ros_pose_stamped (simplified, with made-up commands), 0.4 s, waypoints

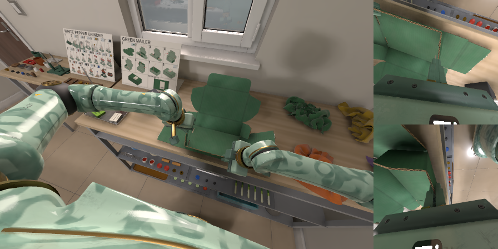R 385 -64 53, 29 33 -90, -95 1 -31, 3. L 438 123 110, 32 -18 -93, 1 98 -19, 0. Base. Head 17 52. Camera 123 23 563, 59 18 -78, 29 -96 0
right_pose: {position: {x: 0.3851, y: -0.0638, z: 0.0533}, orientation: {x: -0.704, y: 0.673, z: 0.010, w: 0.227}}
right_gripper: {position: 0.0027}
left_pose: {position: {x: 0.4378, y: 0.1228, z: 0.1104}, orientation: {x: -0.012, y: 0.982, z: -0.096, w: 0.163}}
left_gripper: {position: 0.0000}
base: {forward: 0.0000, left: 0.0000, turn_left: 0.000}
head: {pan: 0.299, tilt: 0.899}

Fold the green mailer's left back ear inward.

right_pose: {position: {x: 0.3851, y: -0.0637, z: 0.0537}, orientation: {x: -0.703, y: 0.673, z: 0.012, w: 0.228}}
right_gripper: {position: 0.0000}
left_pose: {position: {x: 0.5341, y: 0.1839, z: 0.1004}, orientation: {x: -0.030, y: 0.965, z: -0.198, w: 0.168}}
left_gripper: {position: 0.0002}
base: {forward: 0.0000, left: -0.0003, turn_left: 0.000}
head: {pan: 0.296, tilt: 0.899}
